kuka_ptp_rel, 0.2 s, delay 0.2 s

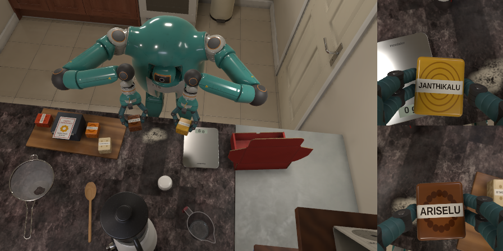R joints 89 58 -46 130 80 -100 162, 422 -110 161, 41 11 -91, 26 -97 0, 51, tips 0 -34 145, 12 34 147, -12 34 147. L joints 87 57 -45 130 79 -102 162, 419 111 152, 40 -10 -91, -26 -96 -1, 51, tips 0 34 145, 12 -34 147, -12 -35 147. Torso joints 466. Base. Camera 1149 124 1317, -53 1 -85, -6 100 4

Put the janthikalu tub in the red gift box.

R: PTP_REL {A1 0.01, A2 0.03, A3 0.02, A4 0.07, A5 0.03, A6 -0.01, A7 0.05}
R: GRIP(36.5)
L: PTP_REL {A1 0.03, A2 -0.01, A3 0.01, A4 0.06, A5 0.02, A6 -0.03, A7 0.07}
L: GRIP(36.2)
SET_base({forward -9.0, left 25.9, turn_left 1.76})
